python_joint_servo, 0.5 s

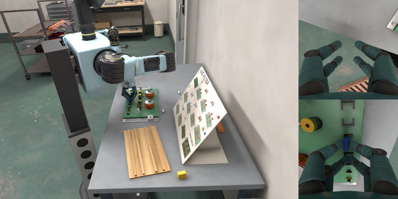R joints 81 -4 -108 107 -104 76 143, 246 91 39, 0 -1 -100, -87 49 0, 6, tips 18 -15 131, 19 7 128, -19 6 131, -19 -4 131. L joints 118 111 -117 133 -98 96 -74, 300 403 148, -1 0 -100, -16 -99 0, 25, tips 19 20 131, 19 -20 131, -19 -20 131, -19 20 131. Torso joints 750. Base. Camera -151 -980 713, 38 76 -53, 88 -47 -6
right.servo_j([1.421, -0.070, -1.884, 1.863, -1.807, 1.332, 2.496])
right.gripper.move(0.006)
right.move_thumb(0.018, -0.015, 0.131)
right.move_index(0.019, 0.007, 0.128)
right.move_middle(-0.019, 0.006, 0.131)
right.move_ring(-0.019, -0.004, 0.131)
left.servo_j([2.060, 1.933, -2.048, 2.329, -1.703, 1.679, -1.300])
left.gripper.move(0.025)
left.move_thumb(0.019, 0.020, 0.131)
left.move_index(0.019, -0.020, 0.131)
left.move_middle(-0.019, -0.020, 0.131)
left.move_ring(-0.019, 0.020, 0.131)
torso.move(0.750)
base.move(0.000, 0.000, 0.000)

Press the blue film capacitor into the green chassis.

right.servo_j([1.433, -0.063, -1.869, 1.884, -1.801, 1.342, 2.506])
right.gripper.move(0.000)
right.move_thumb(0.018, 0.001, 0.125)
right.move_index(0.019, -0.012, 0.118)
right.move_middle(-0.019, -0.015, 0.118)
right.move_ring(-0.019, 0.017, 0.117)
left.servo_j([2.060, 1.934, -2.047, 2.331, -1.704, 1.679, -1.299])
left.move_middle(-0.019, -0.020, 0.130)
